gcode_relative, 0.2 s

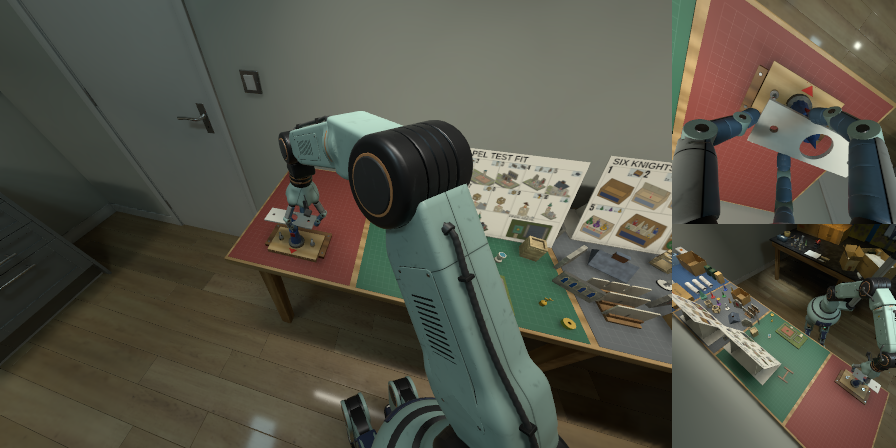R 555 144 145, 1 4 -100, 52 85 4, 64, tips 0 -39 146, 35 20 146, -35 20 146. Base. Camera 51 188 656, 66 -19 -73, -28 -96 0

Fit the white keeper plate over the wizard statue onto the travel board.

G91 G1 X-0.6 Y-1.6 Z-6.4 A0.4 B-0.1 C0.0 S48.6
